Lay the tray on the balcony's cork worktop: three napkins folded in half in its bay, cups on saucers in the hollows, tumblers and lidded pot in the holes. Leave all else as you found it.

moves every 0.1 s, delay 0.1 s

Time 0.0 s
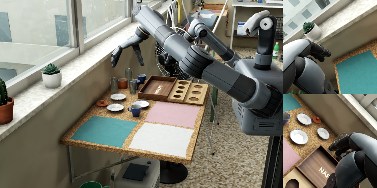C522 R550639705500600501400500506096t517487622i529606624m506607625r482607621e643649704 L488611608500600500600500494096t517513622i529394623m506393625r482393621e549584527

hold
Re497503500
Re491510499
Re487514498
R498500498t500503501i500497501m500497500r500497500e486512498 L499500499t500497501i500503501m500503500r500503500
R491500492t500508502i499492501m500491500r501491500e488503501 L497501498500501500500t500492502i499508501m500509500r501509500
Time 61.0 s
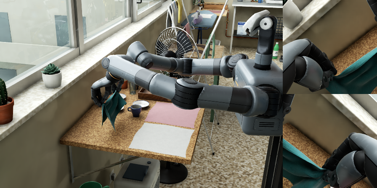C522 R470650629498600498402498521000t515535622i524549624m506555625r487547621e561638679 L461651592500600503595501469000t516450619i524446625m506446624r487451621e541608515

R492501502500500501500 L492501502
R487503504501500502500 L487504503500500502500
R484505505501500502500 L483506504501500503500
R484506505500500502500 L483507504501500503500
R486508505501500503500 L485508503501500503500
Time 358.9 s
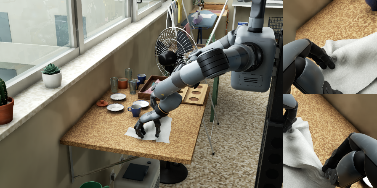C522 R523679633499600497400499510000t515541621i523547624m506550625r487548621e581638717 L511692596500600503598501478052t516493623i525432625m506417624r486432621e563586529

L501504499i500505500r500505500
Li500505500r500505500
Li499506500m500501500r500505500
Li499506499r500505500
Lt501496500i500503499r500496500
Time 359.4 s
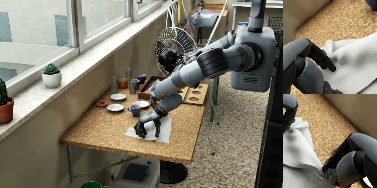C522 R523679633499600497400499510000t515541621i523547624m506550625r487548621e581638717 L511692596500600503598501479050t516493623i525437625m506417624r486439621e563586529

Lt501491500i500505498m500502500r499494500
Lt501487500i499506498m500503500
Lt501487500i500506499
Lt501488499i500504499m500505499
Lt501488499m500505500r500501500
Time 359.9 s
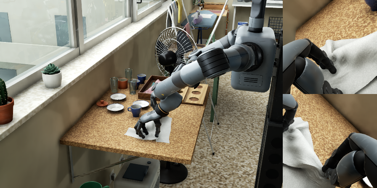C522 R523679633499600497400499510000t515541621i523547624m506550625r487548621e581638717 L511692596500600503598500478042t516489624i524444624m506418624r486435621e563586528

Lt501488499i500503500m500505500r500502500
Lm500504500r500503500
Lt501489499i500503500m500504500r500503500
Lt501489499i500503499m500505500r500503500
Lr500503500
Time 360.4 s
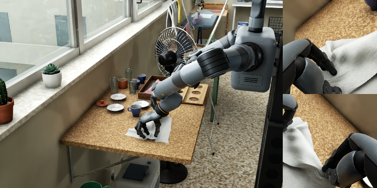C522 R523679633499600497400499510000t515541621i523547624m506550625r487548621e581638717 L511692596501600503598500478033t516484623i524448623m506422624r486438621e563586528

Lt501490499i500503500m500505500
Lm500505500r500502500
Lt501491499i500502500r500502500
Lt501492499i500503499m500505499r500503500
Lt500495500i500503500m500505500r500503500
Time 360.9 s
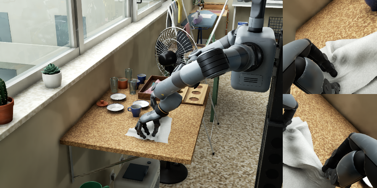C522 R523679634499600497400499510000t515541621i523547624m506550625r487548621e581638717 L511692596500600503598501478019t517473622i524451623m506425624r486441621e563586529

Li500503500m500505500r500503500
L502504499i500503500m500506500
Lt500496499i500504499m500507499r500503500
L502505499i500504499r500503500
Lt500495499i500504498m500505499r500503500
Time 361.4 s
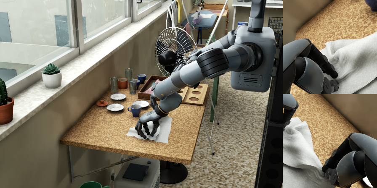C522 R523679634499600497400499510000t515541621i523547624m506550625r487548621e581638717 L511692596500600503598501478013t517471623i523454624m506430624r487445621e563586529

Lt501495499m500504500r500503500
L501504498
Lt501494499i500502499m500502500r500502500
Lm500502500
Lm500502500r500501500
L501505498m500502500r500501500
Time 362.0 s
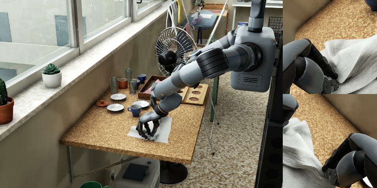C522 R523679634499600497400499510000t515541621i523547624m506550625r487548621e581638717 L511692597500600503598501478008t517470623i523456623m506435624r487450621e563586529

Lt501494499
Lm500502500
hold
Lt501493499r500501500
L501504498t502485496i499506497m500505499
L501504498500500500500t503474491i499512494m500508498
L501503498t504470488i499515492m500509497r500501500
L501503498500499501500r500501500
Lt505477489m500505498r500502500
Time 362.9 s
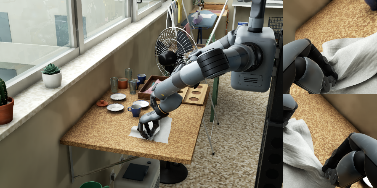C522 R522679633499600497400499510000t515541621i523547624m506550625r487548621e581638717 L511693596499600503598501479000t514459620i523456622m506442622r487451621e563586528

hold
L501502499m500505499r500501500
Lt507479490
L501503499500500500500
Lt507478490
hold
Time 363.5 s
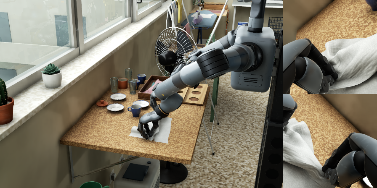C522 R523679633499600497400499510000t515541621i523547624m506550625r487548621e581638717 L511693596498600503598502479000t513458620i523456623m506443622r487453621e563586528

hold
Lm500505498
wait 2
R500499500 L501500499
R499498500 L501496499500501499500
R499497500500501499500 L501490500500502500500
R500496500 L501485500500502500500
R501495500500501500500 L502484501500502499500
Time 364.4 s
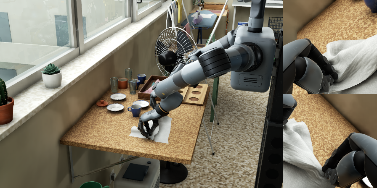C522 R522678633500600497401500511000t515541621i523547624m506550625r487548621e581638717 L511689596499600503597502477000t513458620i523456623m506443622r487453621e566584527

R501495500500501500500 L501484501
R500494501500502500500 L501484501500502500500
R500494501 L501485501500502500500
R500494501500501500500 L501485501500502499500
R501493501 L502485501
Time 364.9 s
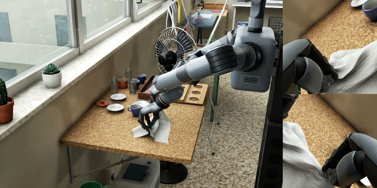C522 R522675634500600497401500513000t515541621i523547624m506550625r487548621e580638717 L512681596500600503596501473000t513458620i523456623m506443622r487453621e571581525

R501493502500501500500 L501486501500501500500
R501494502 L501488501499502500500
R500495501 L501491501
R500497501 L501494501500501499500
R500498501500501500500
